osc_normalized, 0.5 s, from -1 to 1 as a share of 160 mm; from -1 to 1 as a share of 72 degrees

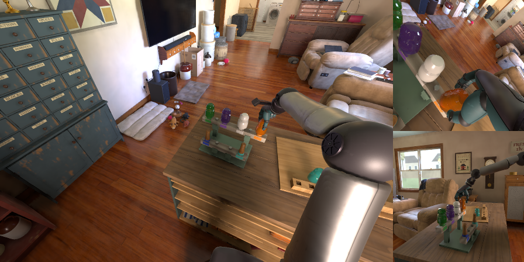R 697 124 223, -4 -4 -100, 96 28 -5, 50, tips 16 13 124, 23 77 126, 6 79 126, -10 43 56, -22 41 51. Base. Camera 18 188 735, 66 30 -69, 41 -91 0

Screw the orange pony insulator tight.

[0.004, -0.008, 0.011, 0.020, 0.013, 0.587, 0.14, -0.007, 0.020, 0.000, 0.002, -0.031, 0.000, 0.000, -0.041, -0.001, 0.002, -0.018, 0.064, 0.001, -0.009, 0.049, 0.000, 0.000, 0.000]
